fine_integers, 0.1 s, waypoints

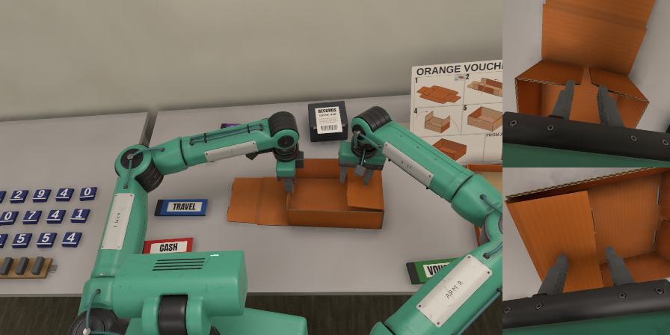R 615 -219 113, -1 14 -99, -8 99 14, 53. L 601 -41 93, 0 0 -100, 99 11 0, 32. Base. Camera -134 -228 1070, 60 24 -76, 21 -97 -14
61510,-21886,11321,1289,-31257,-2215,5269,60071,-4138,9333,20953,23387,-44,3220,0,0,0

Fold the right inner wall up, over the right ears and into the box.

61608,-21959,11089,1311,-31236,-2326,5268,60119,-4106,8129,20945,23402,-144,3442,7,4,1
